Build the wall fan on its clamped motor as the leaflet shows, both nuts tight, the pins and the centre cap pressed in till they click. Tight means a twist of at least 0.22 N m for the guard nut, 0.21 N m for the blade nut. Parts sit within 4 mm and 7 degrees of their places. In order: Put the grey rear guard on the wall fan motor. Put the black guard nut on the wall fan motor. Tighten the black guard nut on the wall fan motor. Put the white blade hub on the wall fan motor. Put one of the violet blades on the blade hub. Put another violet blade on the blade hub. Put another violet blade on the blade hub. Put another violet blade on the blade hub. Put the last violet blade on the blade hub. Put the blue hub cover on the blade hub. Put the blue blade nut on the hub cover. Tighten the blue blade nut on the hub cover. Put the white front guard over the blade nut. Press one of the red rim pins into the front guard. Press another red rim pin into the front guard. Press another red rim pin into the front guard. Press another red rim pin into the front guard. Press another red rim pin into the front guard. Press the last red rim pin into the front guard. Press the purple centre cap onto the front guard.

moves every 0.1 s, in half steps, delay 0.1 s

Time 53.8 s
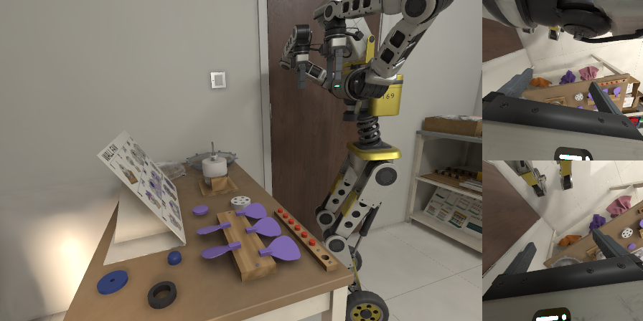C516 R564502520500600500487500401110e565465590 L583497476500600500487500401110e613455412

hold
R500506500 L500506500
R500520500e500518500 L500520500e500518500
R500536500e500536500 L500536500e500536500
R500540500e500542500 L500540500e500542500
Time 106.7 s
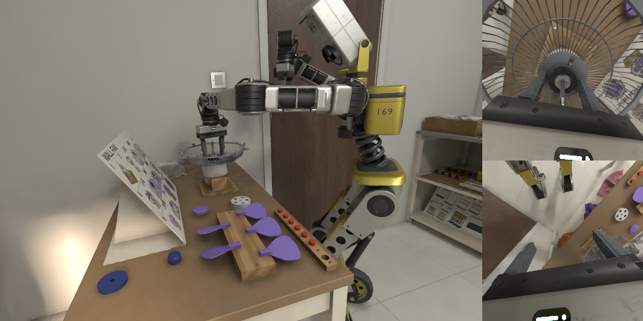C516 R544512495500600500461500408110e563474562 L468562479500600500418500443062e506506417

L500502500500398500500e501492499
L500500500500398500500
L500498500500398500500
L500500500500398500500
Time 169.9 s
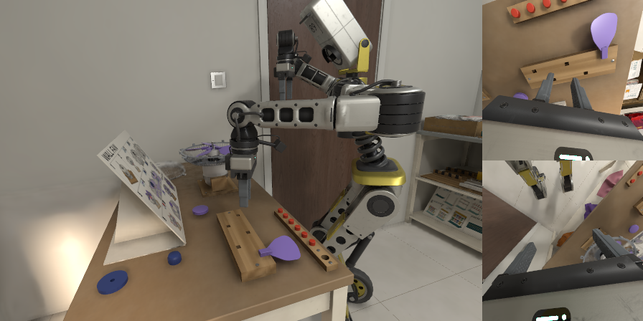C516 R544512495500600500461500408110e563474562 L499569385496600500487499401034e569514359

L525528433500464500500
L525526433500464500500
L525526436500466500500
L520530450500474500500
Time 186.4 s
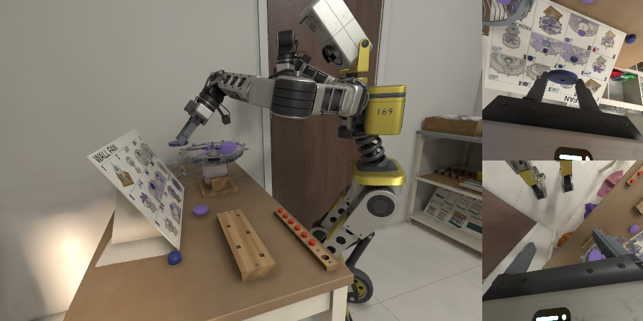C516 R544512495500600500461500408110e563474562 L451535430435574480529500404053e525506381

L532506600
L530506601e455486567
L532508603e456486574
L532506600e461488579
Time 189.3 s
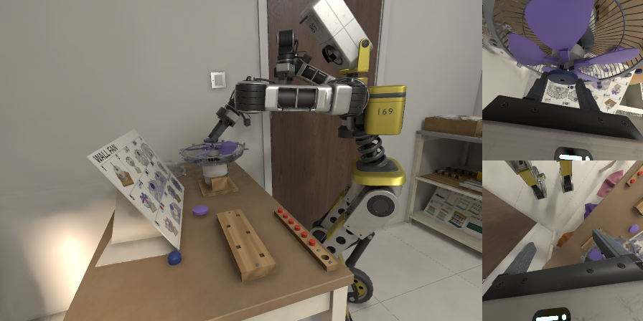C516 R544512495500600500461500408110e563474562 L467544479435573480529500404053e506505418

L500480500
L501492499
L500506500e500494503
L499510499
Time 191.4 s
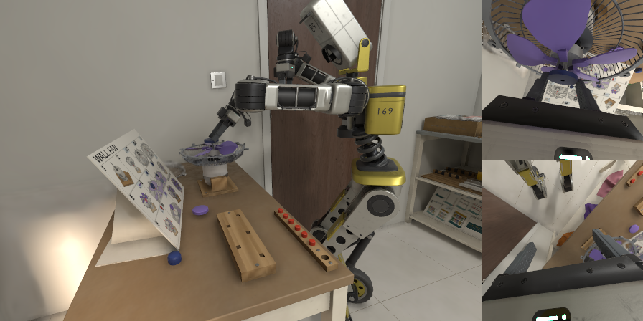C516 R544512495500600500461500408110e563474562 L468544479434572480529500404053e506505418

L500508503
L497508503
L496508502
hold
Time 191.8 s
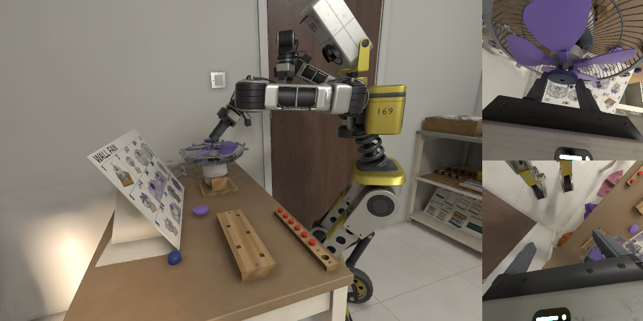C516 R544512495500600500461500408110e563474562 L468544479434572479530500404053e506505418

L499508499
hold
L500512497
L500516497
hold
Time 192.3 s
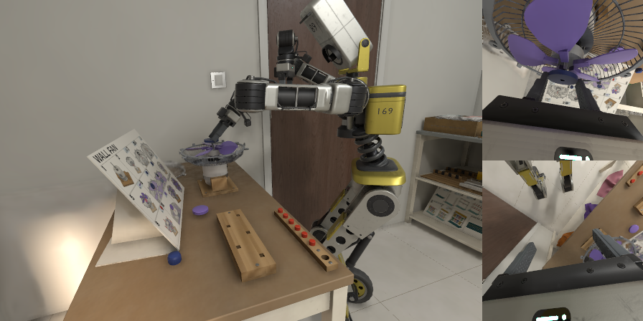C516 R544512495500600500461500408110e563474562 L468544479434572480529500404053e506505418

hold
L500506497
L500496497
L500486497
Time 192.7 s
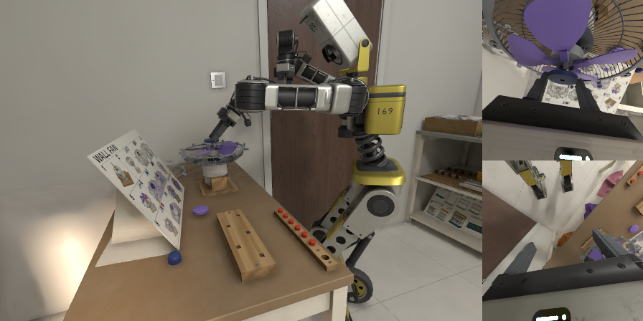C516 R544512495500600500461500408110e563474562 L468544479435573480529499404053e506505418

L500480500
L501492501
L499506501
L499508501
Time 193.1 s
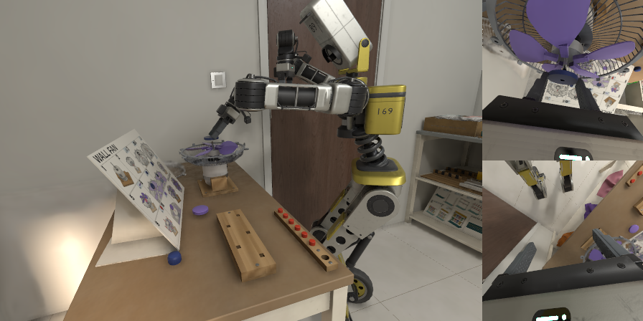C516 R544512495500600500461500408110e563474562 L468542479435573480529499404053e506504418

hold
hold
L501506499
L503510497
L501512496
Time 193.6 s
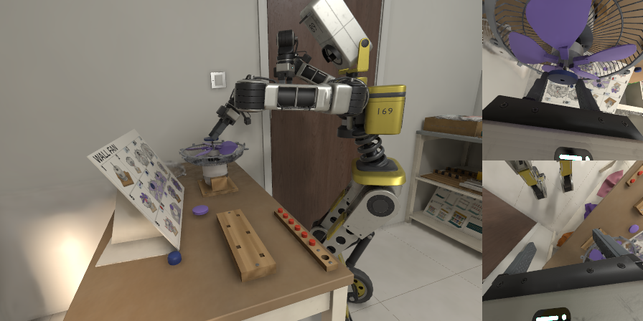C516 R544512495500600500461500408110e563474562 L468543479435573480529499404053e506505418

L500510497
L499508499
L497508500500500500500
L497508497
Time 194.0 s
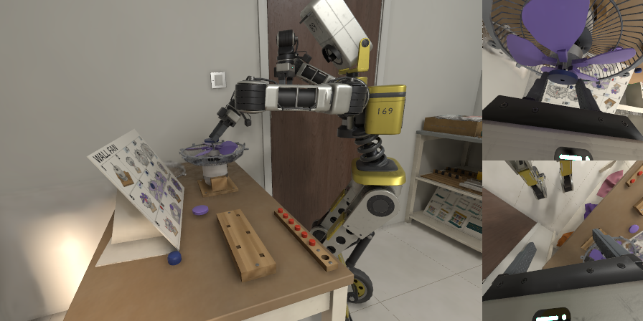C516 R544512495500600500461500408110e563474562 L468544479434572480529500404053e506505418

L498508496
hold
L501508496
L504508498
L506508500
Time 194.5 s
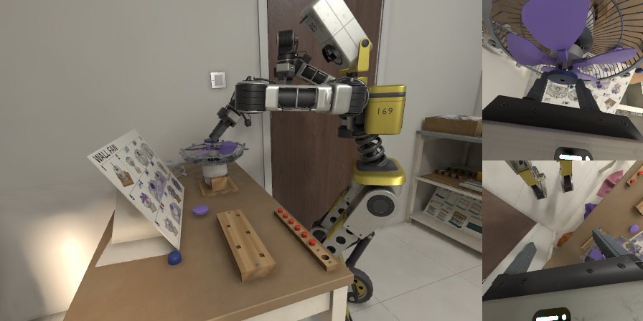C516 R544512495500600500461500408110e563474562 L468544479434572480529501404053e506505417

L503508503
L502508504
L497508506
L494508503
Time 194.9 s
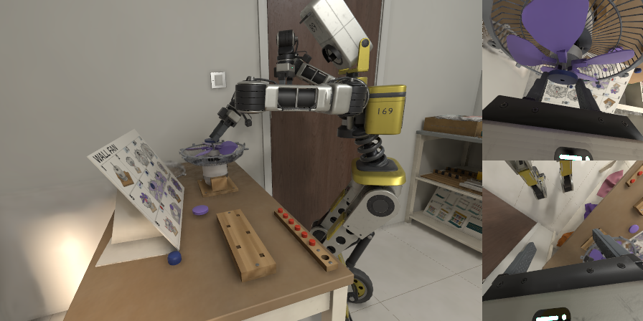C516 R544512495500600500461500408110e563474562 L468544479434572480529500404053e506505418

L494500500
L494500497
hold
L497500497
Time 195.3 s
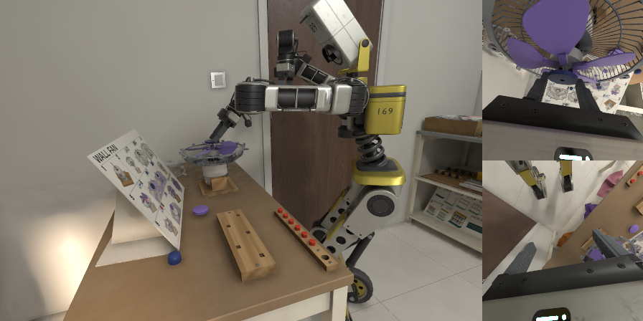C516 R544512495500600500461500408110e563474562 L468545479435573480529500404053e506506418

L498504496
L498508496
L497506497
hold
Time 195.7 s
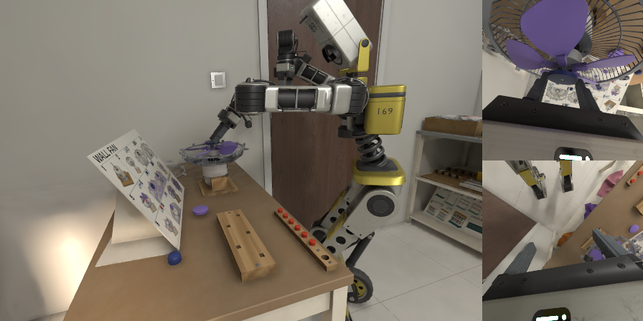C516 R544512495500600500461500408110e563474562 L468546479434573480529500404053e506506418

hold
L497508497e500496503
L497516497
L497516497
L497516497
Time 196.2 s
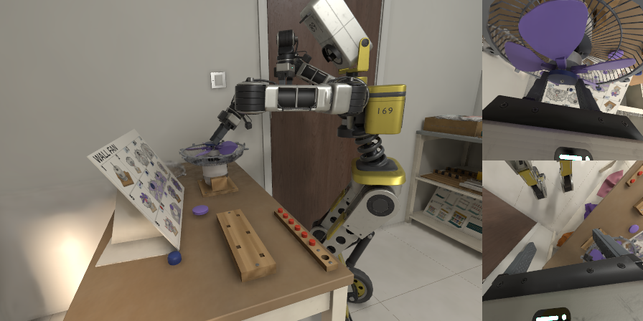C516 R544512495500600500461500408110e563474562 L468548479434573480529500404053e506506418

hold
hold
L499506499
L500498500
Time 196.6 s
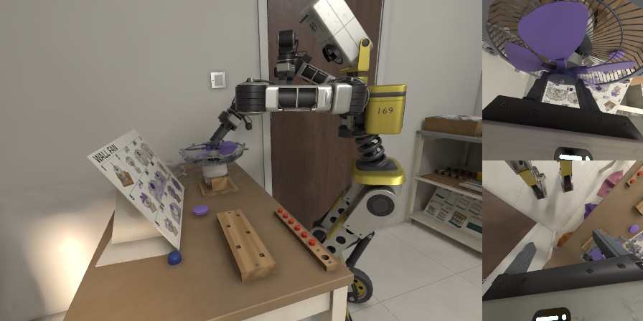C516 R544512495500600500461500408110e563474562 L468548479433572480529501404053e506506418

hold
hold
L500502500
L500508500
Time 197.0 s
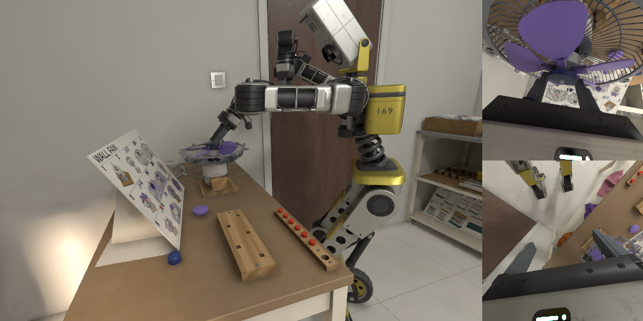C516 R544512495500600500461500408110e563474562 L468548479434573480529500404053e506506418

L501512501
L501516501
hold
L500516500
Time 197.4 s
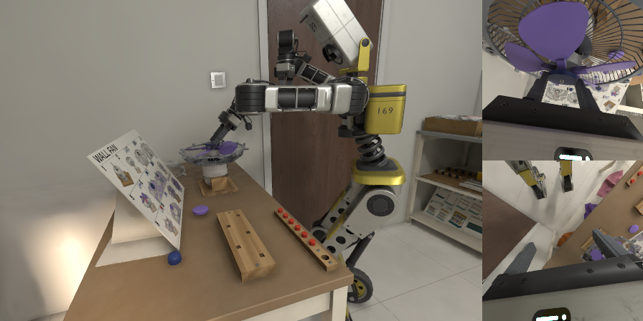C516 R544512495500600500461500408110e563474562 L469549479434572480529500404053e506507418

hold
hold
L500504497499500499512
hold
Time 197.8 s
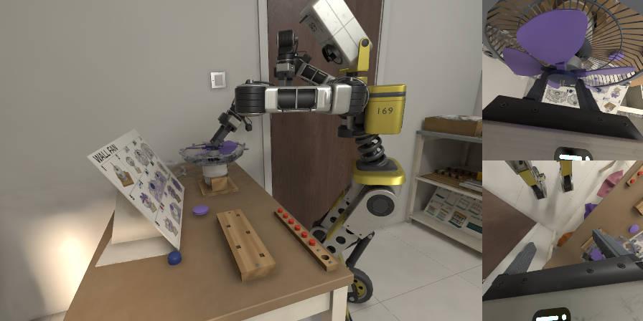C516 R544512495500600500461500408110e563474562 L468549479434572480529500404055e506507418

hold
hold
hold
hold
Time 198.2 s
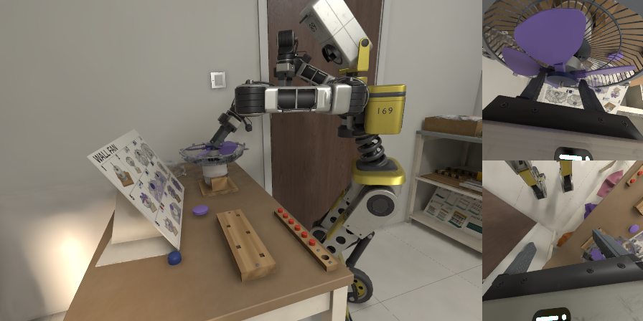C516 R544512495500600500461500408110e563474562 L468550479434573479529499404065e506507418

L500474500
L500450497
L498446476500508494500
L493458449497518486500
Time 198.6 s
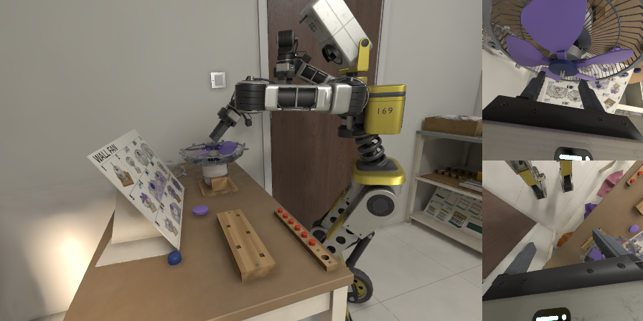C516 R544512495500600500461500408110e563474562 L468543478435573480528499404065e506505418

L490480421497522483500e533488410
L487502404497522483500e544500399
L486512398495522482500e552512400
L488518400495522482494e556514410
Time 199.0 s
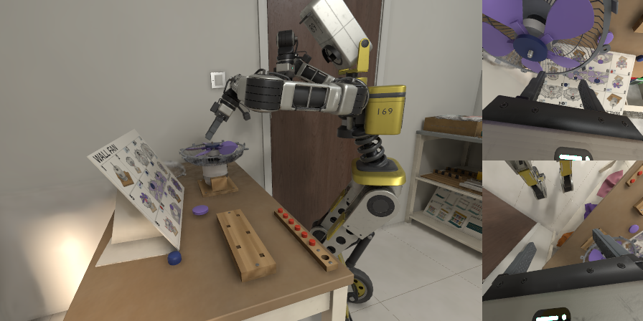C516 R544512495500600500461500408110e563474562 L466540460442581488512494401065e513503399

L488524400497522483500
L488526400497522483494
L488528397495522482500
L489532398495522482493
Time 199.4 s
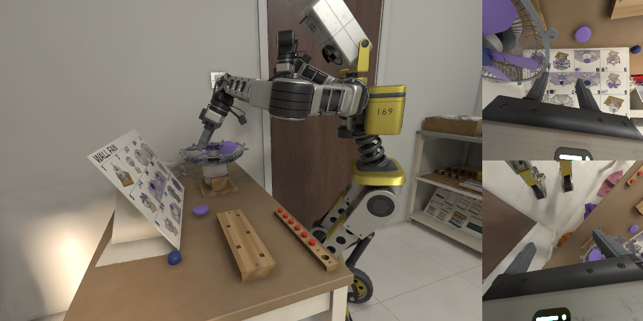C516 R544512495500600500461500408110e563474562 L463545437452588495493491401052e525507381

L488534400495524482500
L488534400495524482500
L489534401497522483500
L489534401495522485500
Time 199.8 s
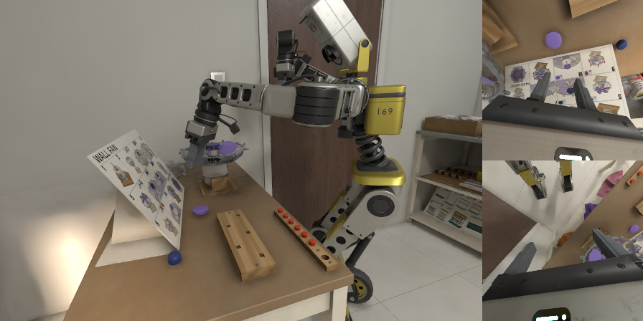C516 R544512495500600500461500408110e563474562 L460552415464593500475490404046e536510372

L488532400494522483500
L489532398495522482500
L491534400495524482500
L491534400494524483500
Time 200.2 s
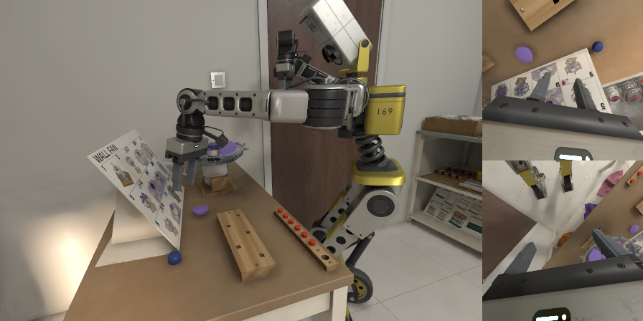C516 R544512495500600500461500408110e563474562 L458560392477597502458492410046e539511370

L489534401494524483500
L491538405495524482500e462500525
L493560429495524482500e455504532
L498580456494522483500
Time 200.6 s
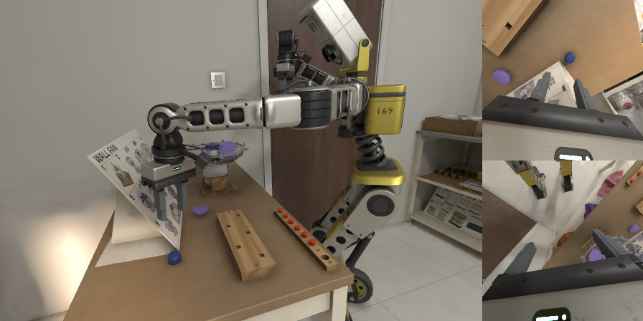C516 R544512495500600500461500408110e563474562 L456569371492600502441497419046e533512374

L497576480495518487500
L500560494498510493500
L501534499
L501510499497500500500
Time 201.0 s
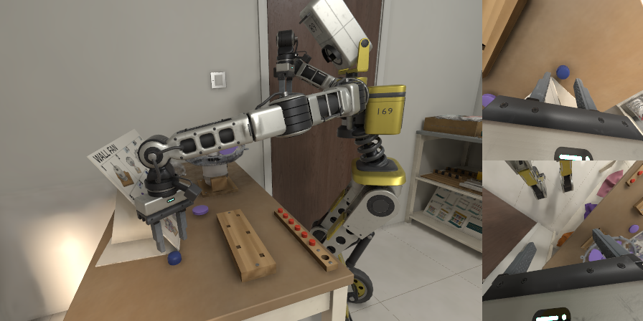C516 R544512495500600500461500408110e563474562 L455584367500600501432501426046e525516381

hold
L499498501
hold
hold
L496516502
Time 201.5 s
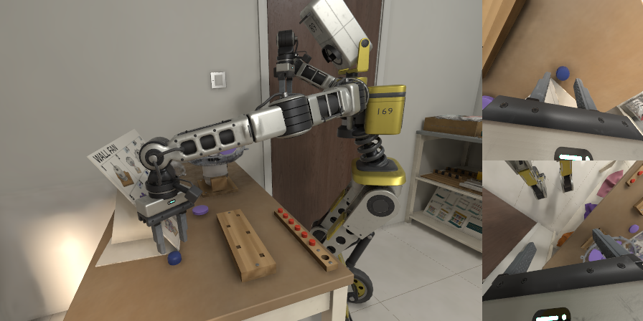C516 R544512495500600500461500408110e563474562 L455584367500600500432500426046e525516381

L496530502501502501500
L496536502
L499532499500500500500
L500526500
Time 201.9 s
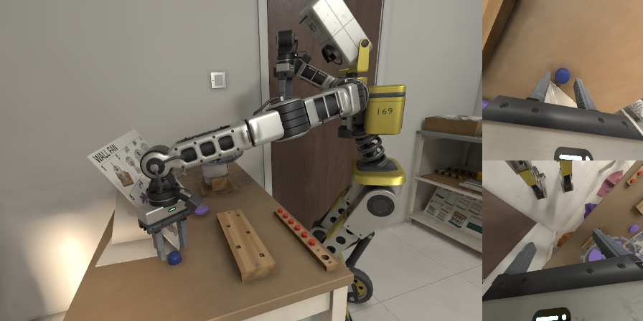C516 R544512495500600500461500408110e563474562 L455590368500600500432500427046e523520384

L501518499
L501510499
hold
hold
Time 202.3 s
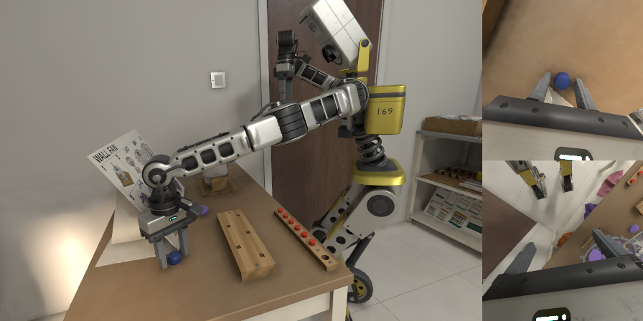C516 R544512495500600500461500408110e563474562 L455594367500600500432500427046e523521384

L499500501500500500460
L499500501500500500460
L500500500500500500471
hold
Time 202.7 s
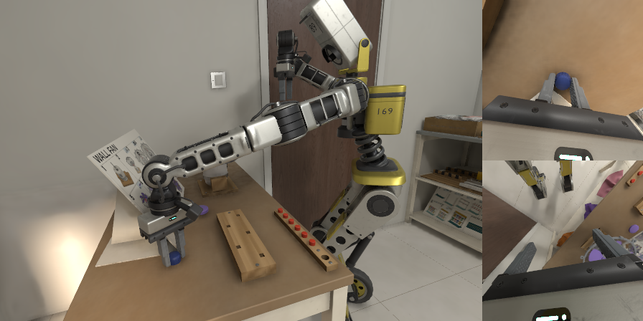C516 R544512495500600500461500408110e563474562 L455594367500600500432500427029e523521385

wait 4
L500470500500496500500
L500438500500492500500
L501414501500482500500
L502406507501472499500
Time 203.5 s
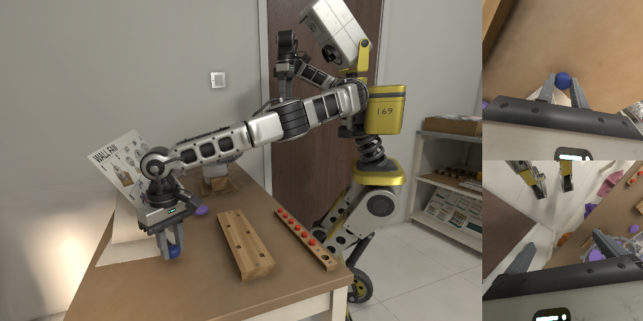C516 R544512495500600500461500408110e563474562 L455587367500600500434500425029e524518382

L502412527501466499500e514466483
L507426551500464500500e515472484
L509444575500464500500e515480487
L509460592500466500500
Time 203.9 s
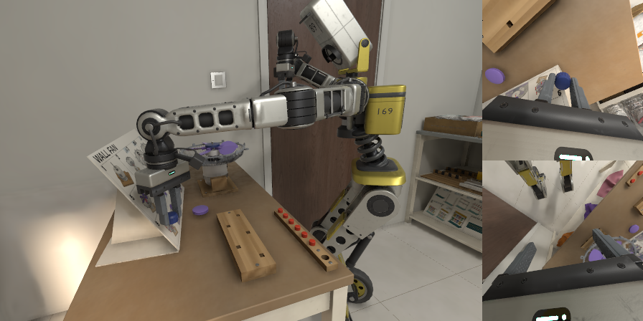C516 R544512495500600500461500408110e563474562 L456566375499600500457500410029e529510378

L512470600501466499500
L511472602501466499500
L511470602501466499500
L511468602501466499500
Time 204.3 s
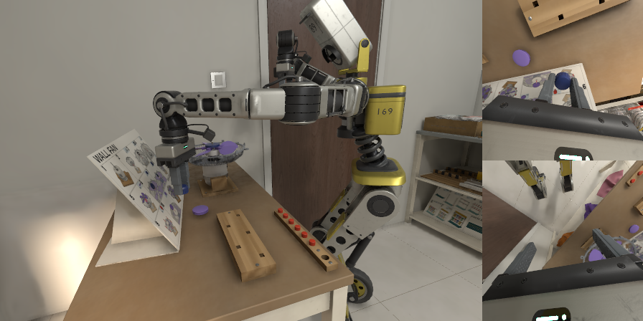C516 R544512495500600500461500408110e563474562 L458560395499600500479500402029e528509378

L511470602501468499500
L511470602500468500500e478484526
L511470602500466500500
L511470602501466499500
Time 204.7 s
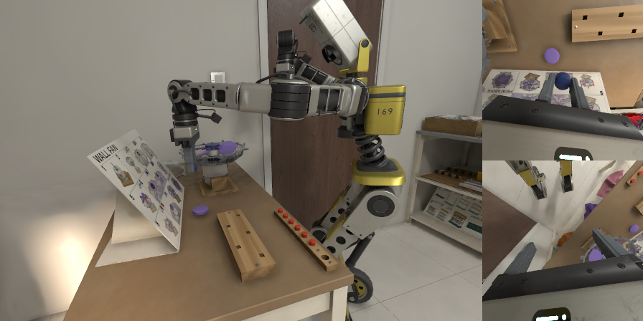C516 R544512495500600500461500408110e563474562 L461553417500600500504500400029e524506383

L512472600501466499500
L512472600501466501500
L511472602501466501500
L511474602500466500500e467478560
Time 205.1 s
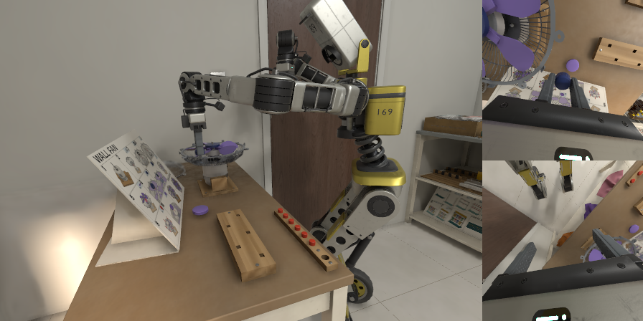C516 R544512495500600500461500408110e563474562 L464546443499600500533500406029e515503395

L511476604500466500500e469474567
L511478604500468500500
L511484602500468500500
L511492596501468501500
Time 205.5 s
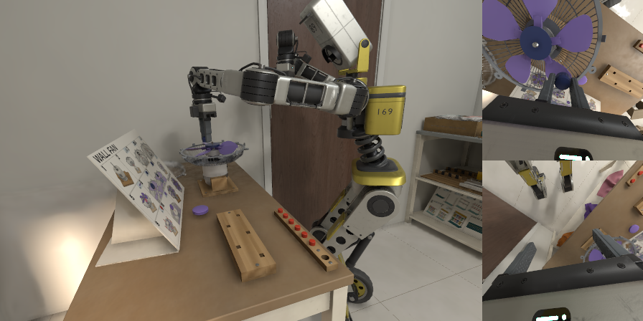C516 R544512495500600500461500408110e563474562 L466541463500600499553499415029e510499407

L509510569501476501500
L504524537501488501500
L502520513501496499500
L502508504
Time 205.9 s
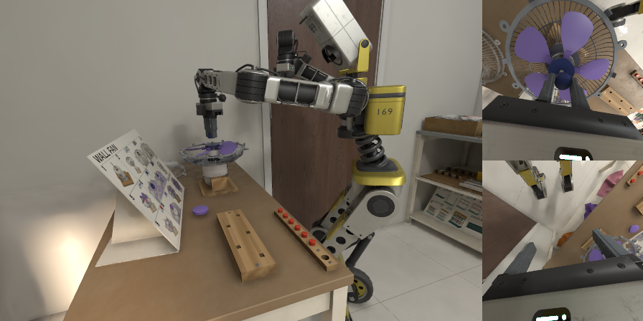C516 R544512495500600500461500408110e563474562 L468543478499600499567500426029e507499418

hold
hold
L500504500
L500510503500500503500
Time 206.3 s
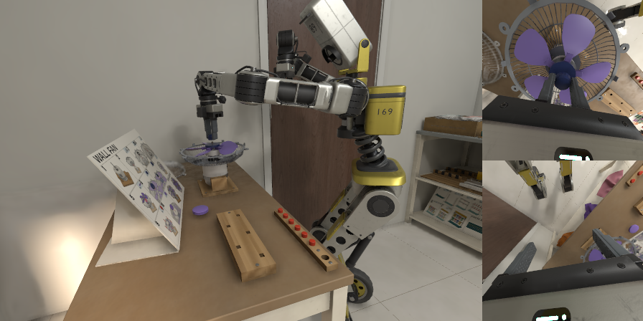C516 R544512495500600500461500408110e563474562 L468544479500600500567500426029e506499419

L500518500
L501520499500500500500
L500514500
hold
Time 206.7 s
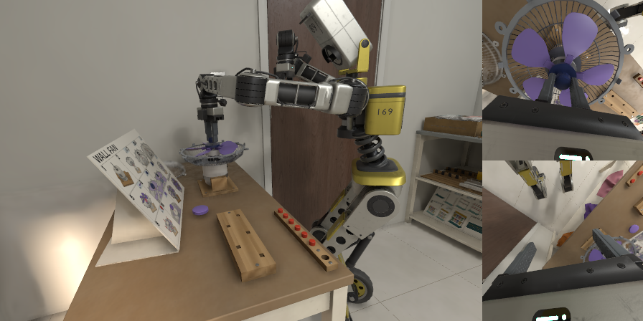C516 R544512495500600500461500408110e563474562 L468547479499600500567501426029e506501418

hold
L501502501500544500500e500496500
L501502501500586500500
L501502501500600500500
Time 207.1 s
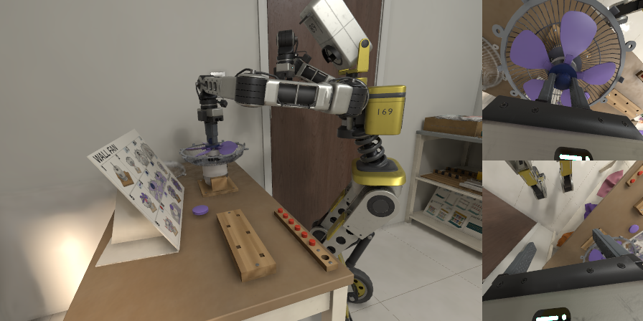C516 R544512495500600500461500408110e563474562 L468547479499600500557501418029e506501418

L501502501500602500500
L501502501500604500500e500500500
L501502501500604500500
L501502501500604500500
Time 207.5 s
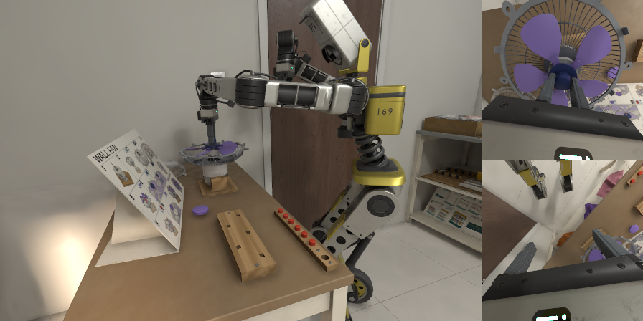C516 R544512495500600500461500408110e563474562 L468547479499600501484500401029e506501418

L501502501500602500500
L501502501500602500500e500500500
L501502501500604500500
L500502500500604500500
